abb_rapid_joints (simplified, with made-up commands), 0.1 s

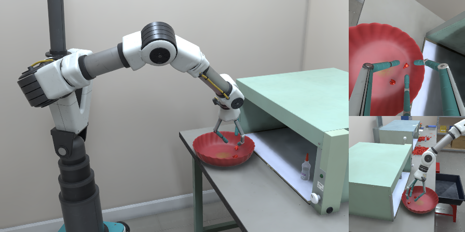R joints 119 -4 -146 76 -17 27 -164, 624 214 58, 11 42 -90, 96 18 21, 47, tips 0 -31 200, 26 15 199, -26 15 199. Torso joints 264. Camera 676 -1101 685, -21 91 -37, 98 21 -4
MoveAbsJ [118.6,-4.2,-146.1,75.8,-17.2,26.8,-164.5], v10, fine, tool0;
g_MoveTo 47.4;
Set_thumb [0.0,-30.6,199.6];
Set_index [26.1,14.8,199.2];
Set_middle [-25.9,14.8,199.4];
Set_torso [264.4];

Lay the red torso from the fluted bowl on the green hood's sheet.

MoveAbsJ [117.2,-7.5,-143.4,67.2,-26.3,38.1,-165.2], v400, fine, tool0;
g_MoveTo 47.1;
Set_thumb [0.0,-30.8,199.5];
Set_index [26.2,14.8,199.2];
Set_middle [-26.0,14.8,199.4];
Set_torso [261.1];
